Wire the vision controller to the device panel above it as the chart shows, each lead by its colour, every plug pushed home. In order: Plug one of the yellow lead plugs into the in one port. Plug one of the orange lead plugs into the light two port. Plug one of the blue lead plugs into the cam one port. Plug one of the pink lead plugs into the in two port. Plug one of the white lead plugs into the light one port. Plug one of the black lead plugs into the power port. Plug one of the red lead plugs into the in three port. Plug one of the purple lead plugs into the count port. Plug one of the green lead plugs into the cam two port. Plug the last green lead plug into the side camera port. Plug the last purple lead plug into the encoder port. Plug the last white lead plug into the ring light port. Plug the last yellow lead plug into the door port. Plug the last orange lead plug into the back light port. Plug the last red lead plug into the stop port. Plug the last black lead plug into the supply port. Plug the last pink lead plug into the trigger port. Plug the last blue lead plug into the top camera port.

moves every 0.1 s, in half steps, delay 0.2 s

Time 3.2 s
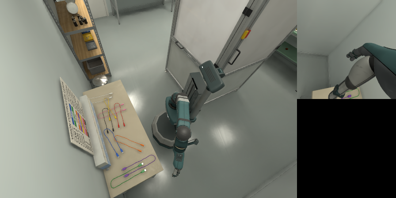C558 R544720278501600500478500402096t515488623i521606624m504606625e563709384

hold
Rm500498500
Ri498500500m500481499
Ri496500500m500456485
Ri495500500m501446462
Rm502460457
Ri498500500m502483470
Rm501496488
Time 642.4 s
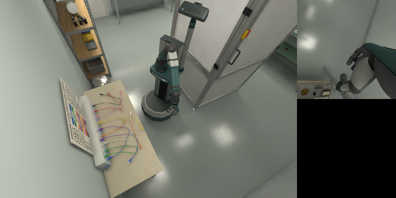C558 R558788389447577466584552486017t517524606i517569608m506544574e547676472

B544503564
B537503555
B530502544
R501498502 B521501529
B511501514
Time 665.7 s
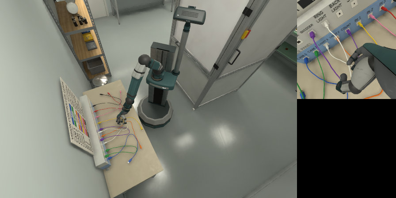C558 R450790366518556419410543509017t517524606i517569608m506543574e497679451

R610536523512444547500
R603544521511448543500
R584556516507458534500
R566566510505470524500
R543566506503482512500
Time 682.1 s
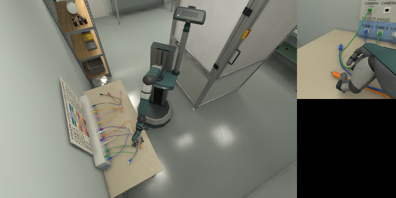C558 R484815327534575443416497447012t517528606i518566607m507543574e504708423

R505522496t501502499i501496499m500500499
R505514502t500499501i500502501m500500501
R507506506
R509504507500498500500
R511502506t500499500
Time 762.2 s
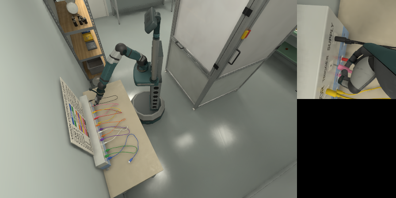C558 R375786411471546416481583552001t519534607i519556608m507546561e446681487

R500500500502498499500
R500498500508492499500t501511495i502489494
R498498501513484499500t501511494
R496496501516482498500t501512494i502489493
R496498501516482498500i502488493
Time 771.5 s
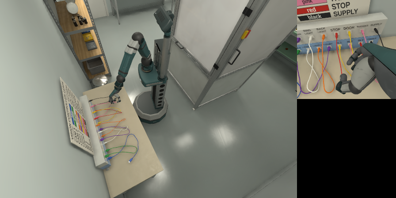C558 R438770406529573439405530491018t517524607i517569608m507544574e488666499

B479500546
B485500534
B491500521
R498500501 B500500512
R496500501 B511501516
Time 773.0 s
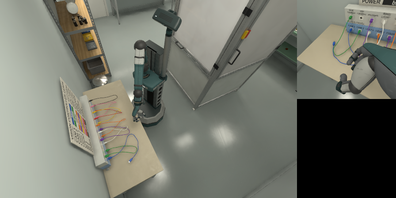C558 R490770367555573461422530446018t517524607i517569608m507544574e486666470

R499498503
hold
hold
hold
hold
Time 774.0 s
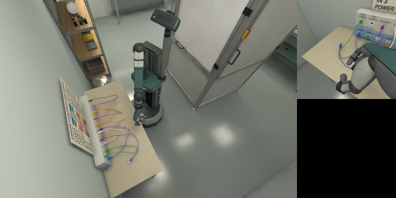C558 R490770359551579467428520434018t517524607i517569608m507544574e485669463

R478504408490440562500
R477504406489440565500
R477506406490440566500
R478510408491440568500
R478514408489442569500
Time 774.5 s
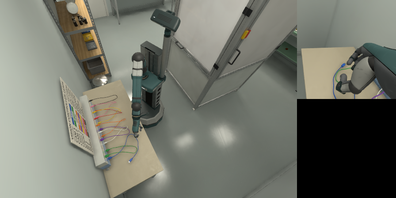C558 R483772335516597479473484405018t517524607i517569608m507544574e483679446

R476524408489444569500
R473534410490446571500
R468548409490448571500
R468556414491452568500
R470564430491462559500
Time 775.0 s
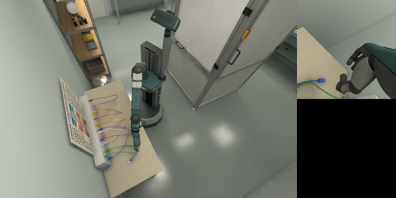C558 R475778310467589467537480409018t517524607i517569608m507544574e482698429

R474568450493472546500
R476574473495484530500
R480580488496492517500
R482578498497498508500
R484574502498500505500
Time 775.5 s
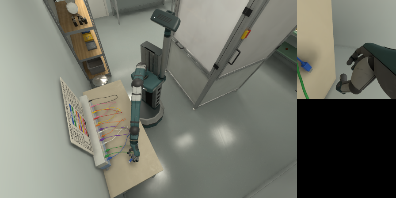C558 R467795295444567451564498424018t517524607i517569608m507544574e480718419

R486560503500500504500
R490544502
R496522501
hold
hold
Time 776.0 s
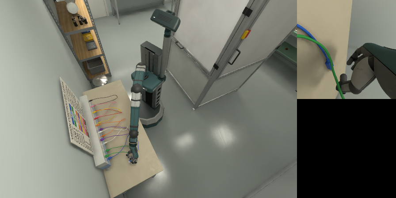C558 R463811295442565450565500424018t517524607i517569608m507544574e479728416

hold
R501510502t500502500
R503522501499498503500t500504499i500497499
R503528501t500503500i500498500
R503528501t501503499i501496499m500500499
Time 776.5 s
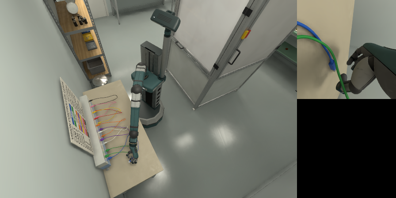C558 R463813295442564450565500424016t517526606i517569607m507544574e479729416

R501526502t500499500i500500501m500500501
R501522502t500502499i500497499m500500499
R500516500t500499501i500501501m500500501
R500512500i500501500
R500506500
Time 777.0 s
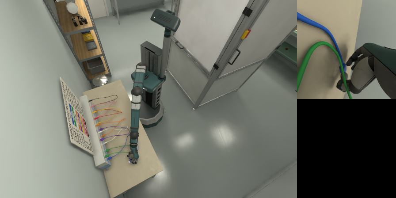C558 R464820296442564449566500425012t517528606i517566607m507544573e479734415

hold
hold
Rt500505499i500495500
hold
Rt500504500i500495500
Ri501495500
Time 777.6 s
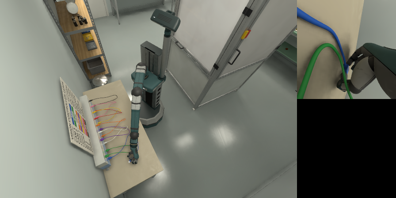C558 R464821295442564449566500425009t517530606i518564608m507544574e479735415

Rt500501500i500495500
Rt500498500i500499500
Rt501503498i501496498m500500499
Rt501507497i501493496m500500497
Rt501509496i502491495
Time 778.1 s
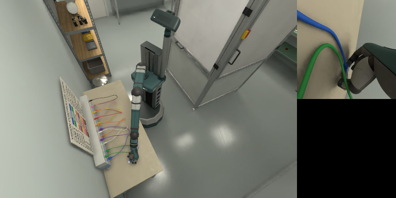C558 R464821295442564449566500425006t517531606i518560608m507544574e479735415

Ri502491496m500500497
Rm500500497
Rm500500497
Rt501508497i501490495m500500497
hold
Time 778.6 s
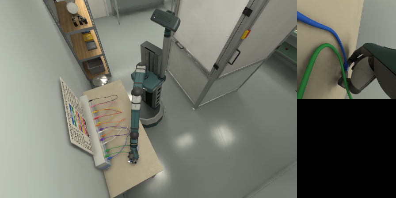C558 R464820296442564449566500425004t518533606i519560608m507544569e479734415

Rm500500497
hold
Rt500510495i502488494m500500497
R500492500t501512494i503486492
R500482500t501513494m500501498
R500472500
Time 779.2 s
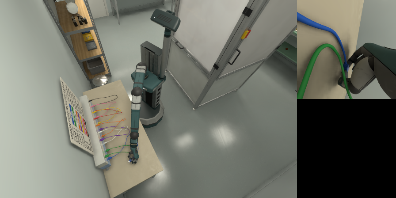C558 R464820296442564449566500425004t518533606i518559609m507544565e479734415

R498464501m500501499
R498456501
R501446502
R504440505
R508434510502500499500
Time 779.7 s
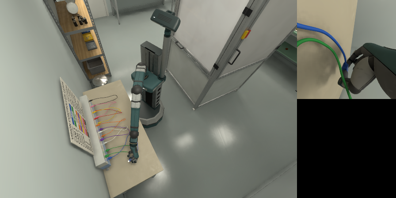C558 R464811296442564449566500425004t518533606i519559609m507545563e479726417

R512428514
R515424522502498499500
R511424532
R504426542501502497500
R490432551501504497500
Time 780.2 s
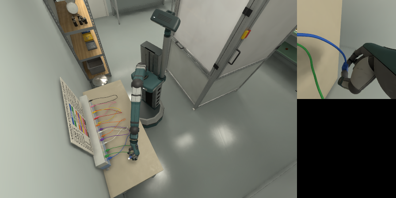C558 R467793300443564449567500426004t518533606i519559609m507545563e481708423

R477442556501506497500
R460458557503508497500
R443470557503512497500
R430484552503514497500
R421494544503516497500
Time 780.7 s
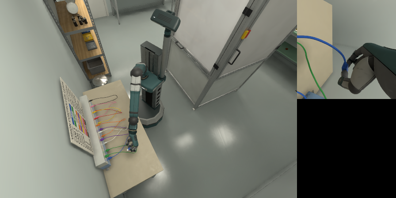C558 R462778314442566452563499422004t518533606i519559609m507545563e479691434

R413504530501516497500
R408512517501516497500
R410518506502514499500
R417520497502512499500
R426524488500510500500
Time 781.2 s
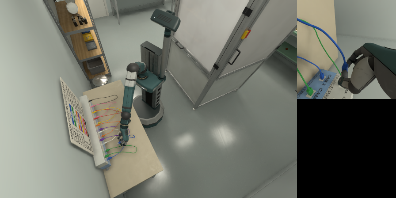C558 R440778323438568462551499414004t518533606i519559609m507545563e471690436

R435524483499508503500
R448520484499506503500
R463514487499504503500
R475508491
R482506492
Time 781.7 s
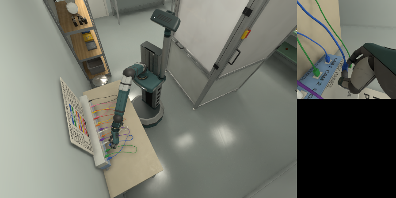C558 R423784319434568467545499411004t518533606i519559609m507545563e464698432

R490502496499500503500
hold
hold
hold
R490500496496500501500t502519490i504481488
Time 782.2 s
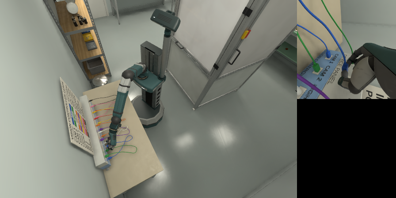C558 R420785318433566467544500410004t518533606i519559609m507545563e463700431

R482500492495500504500t502520488i504480486
R487500494t502521488i504479486
R495498498498500501500
R500498500
Ri504479485
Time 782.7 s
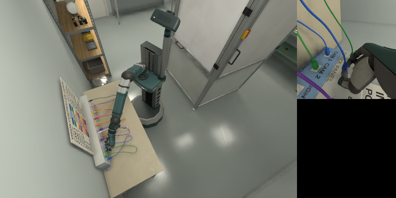C558 R417785316432564465544498410004t518533607i519559609m507545563e462702430

R500500500
R497500497
R491500495501500502500
R490500496
R491500495
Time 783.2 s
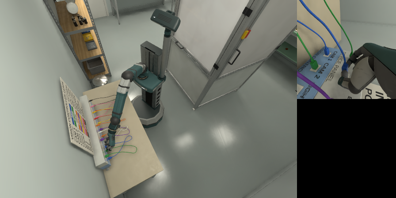C558 R417785316431564465544498410004t518533607i518559609m507545563e462702430

R492500497
R492500497
R493498499
hold
hold
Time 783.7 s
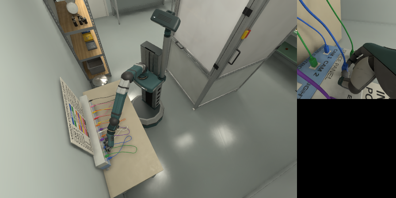C558 R415785315431564466544499410004t518533607i518559609m507545563e461704429

R493498499498500501500
R490498496499500503500
R485498495
R485500495500502500500
R483500494
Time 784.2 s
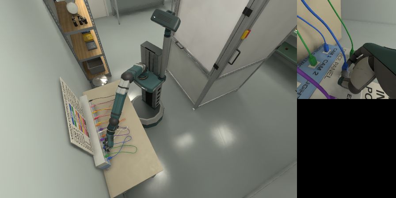C558 R414784315430563466544499410004t519533607i518559609m507545563e461704429

R480502493
hold
R484502498
hold
R491502499
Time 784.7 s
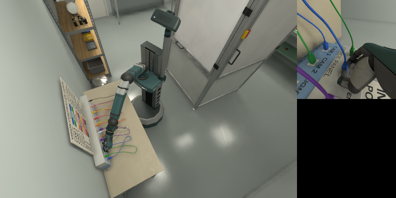C558 R412784314430563466543499410004t519533607i518559609m507545563e460705429

hold
R490504502
hold
R488502503499502498500
R488500503
R489498500
R488496498
R490498496
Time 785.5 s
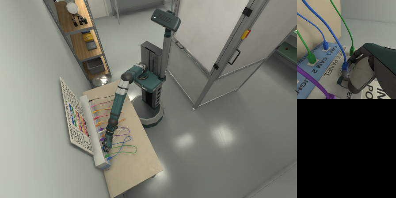C558 R412784314430563466543499410004t519533607i519559609m507545563e460705429

R491500493
R489504494
R488506496
R488504496
R487502499
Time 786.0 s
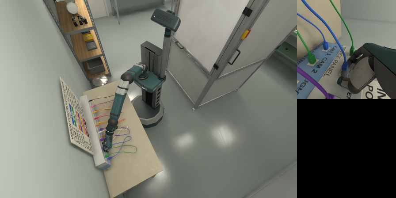C558 R412784314430563466543499410005t519533607i519559608m507545563e460706429

hold
hold
R496502500500500500500
R503500501
R503500503t499521487i504480486
hold
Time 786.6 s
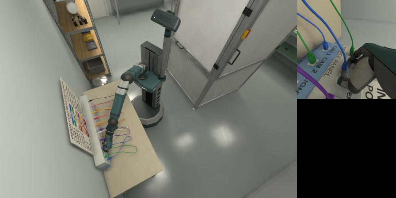C558 R412784314430563466543499410004t519533607i518559609m507545563e460705429

R501500502
R503500501500500500500
Rt500516491i503484490
Rt500506497i501494497
Rt501499500i500501500
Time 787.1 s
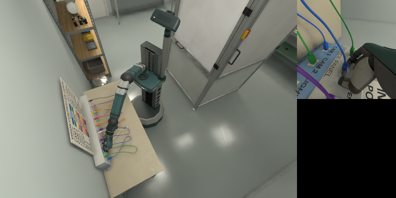C558 R412784314430563466543499410004t518533607i518559609m507545563e460705429

R503494501t501497500i500503500
R506488504t500495500i499505500
R511478506t499490500i499511498m500499505
R514470509500498500500i499508499m500499506
R514470507t499497499m500500506
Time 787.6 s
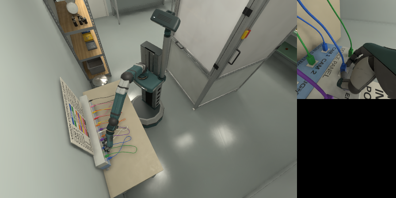C558 R414782314431563465544499410014t518527607i518565609m507545564e461703430

R511476506t500501499m500500506
R506488504m500499505
Rt500501500
hold
hold
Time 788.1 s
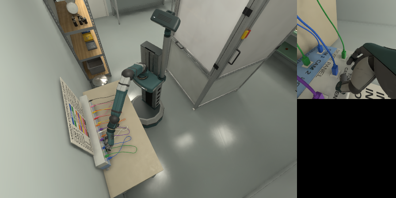C558 R416777316431563465545499410018t517524606i517570608m507543573e463699432

R506486515
R513472532m500500501
R521458554
R525450568500500500500
R530446581
R534448590
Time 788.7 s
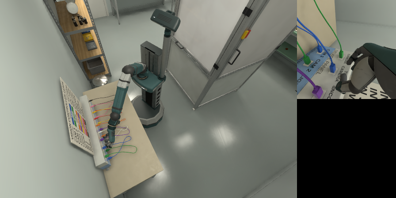C558 R420770324431563464545498411017t517524606i517570608m507543574e466687441

R534454596502500499500
R535460598
R534470596502500499500
R531478589
R524488572
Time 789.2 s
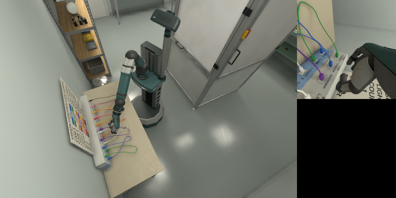C558 R429758348431563464545498411017t517524606i517570608m507543574e473670462

R516496552
R507500527
hold
hold
hold
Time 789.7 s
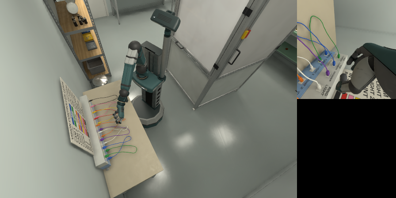C558 R434756362431563464545498411017t517524606i517570608m507543574e477666472

hold
hold
hold
hold
hold
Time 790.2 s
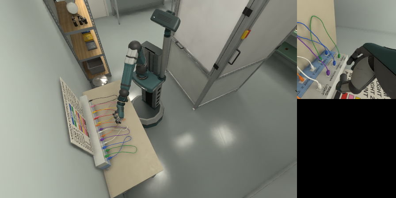C558 R434756362431563464545498411017t517524606i517570608m507543574e477666472

hold
hold
hold
hold
hold
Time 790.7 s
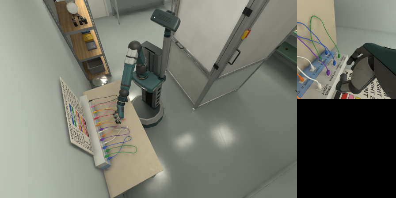C558 R434756362431563464545499411017t517524606i517570608m507543574e477666472

done
